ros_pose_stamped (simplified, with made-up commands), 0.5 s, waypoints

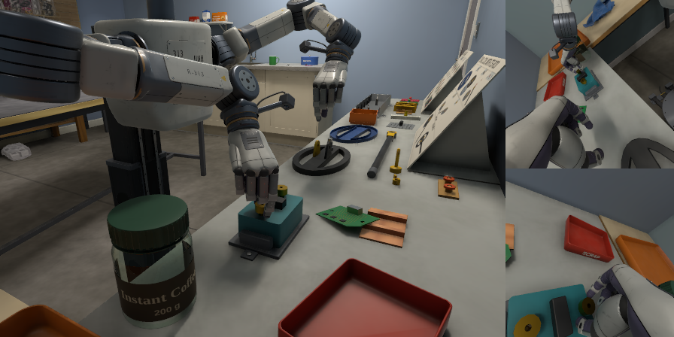R 471 -245 80, 1 1 -100, 73 -68 0, 20, tips 15 22 124, 15 71 126, 6 43 74, -10 40 66, -21 39 60. L 463 125 179, 0 0 -100, 0 100 0, 20, tips 15 -22 124, 15 -71 126, 6 -44 74, -10 -40 66, -22 -39 60. Camera 708 -724 354, -44 82 -35, 88 47 -1
right_pose: {position: {x: 0.4706, y: -0.2448, z: 0.0799}, orientation: {x: -0.917, y: -0.398, z: -0.006, w: 0.001}}
right_gripper: {position: 0.0198}
right_thumb: {thumb_x: 0.0154, thumb_y: 0.0224, thumb_z: 0.1244}
right_index: {index_x: 0.0148, index_y: 0.0712, index_z: 0.1257}
right_middle: {middle_x: 0.0061, middle_y: 0.0434, middle_z: 0.0739}
right_ring: {ring_x: -0.0099, ring_y: 0.0405, ring_z: 0.0661}
right_little: {little_x: -0.0214, little_y: 0.0392, little_z: 0.0599}
left_pose: {position: {x: 0.4634, y: 0.1252, z: 0.1792}, orientation: {x: 0.000, y: -1.000, z: -0.001, w: 0.000}}
left_gripper: {position: 0.0204}
left_thumb: {thumb_x: 0.0151, thumb_y: -0.0222, thumb_z: 0.1245}
left_index: {index_x: 0.0151, index_y: -0.0714, index_z: 0.1255}
left_middle: {middle_x: 0.0062, middle_y: -0.0438, middle_z: 0.0744}
left_ring: {ring_x: -0.0103, ring_y: -0.0403, ring_z: 0.0664}
left_little: {little_x: -0.0218, little_y: -0.0388, little_z: 0.0601}

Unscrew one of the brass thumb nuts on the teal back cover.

right_pose: {position: {x: 0.4703, y: -0.2449, z: 0.0799}, orientation: {x: -0.996, y: 0.088, z: -0.002, w: 0.001}}
right_gripper: {position: 0.0197}
right_thumb: {thumb_x: 0.0153, thumb_y: 0.0226, thumb_z: 0.1244}
right_index: {index_x: 0.0147, index_y: 0.0706, index_z: 0.1257}
right_middle: {middle_x: 0.0059, middle_y: 0.0439, middle_z: 0.0739}
right_little: {little_x: -0.0210, little_y: 0.0391, little_z: 0.0591}
left_pose: {position: {x: 0.4632, y: 0.1250, z: 0.1795}, orientation: {x: 0.000, y: -1.000, z: -0.001, w: 0.000}}
left_gripper: {position: 0.0199}
left_thumb: {thumb_x: 0.0152, thumb_y: -0.0223, thumb_z: 0.1245}
left_index: {index_x: 0.0146, index_y: -0.0717, index_z: 0.1256}
left_middle: {middle_x: 0.0062, middle_y: -0.0440, middle_z: 0.0745}
left_ring: {ring_x: -0.0103, ring_y: -0.0404, ring_z: 0.0665}
left_little: {little_x: -0.0207, little_y: -0.0388, little_z: 0.0597}
